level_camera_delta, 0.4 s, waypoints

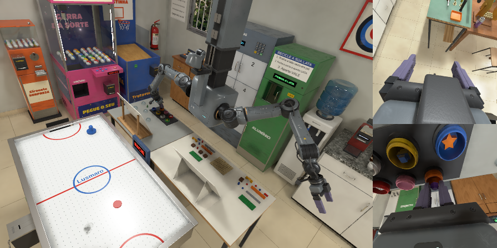R -108 1256 1961, 35 88 31, -65 0 76, 22. L 814 869 611, 48 71 -52, -74 0 -68, 94. Base. Camera 1322, 8 60 80, 99 -13 0

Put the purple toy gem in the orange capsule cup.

R500507499500500500495 L500500500 B500500500
